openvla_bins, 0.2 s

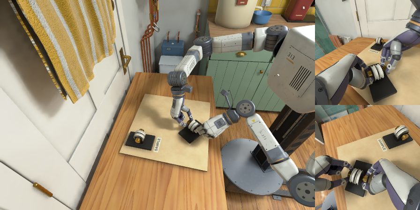R 153 83 849, 66 63 41, -67 74 -5, 9, tips 15 30 124, 15 64 125, 7 44 65, -10 41 57, -21 41 52. L 196 116 812, -39 38 84, 77 -36 53, 9, tips 16 -30 124, 16 -63 125, 6 -43 65, -10 -41 58, -21 -40 53. Camera 730, -4 -70 -71

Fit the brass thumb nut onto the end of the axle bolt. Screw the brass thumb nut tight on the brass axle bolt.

127 129 128 156 151 104 0 128 128 128 128 128 128 128 128 127 128 129 127 128 128 127 129 128 129 95 100 158 0 128 128 128 128 128 128 128 128 127 128 128 127 128 128 128
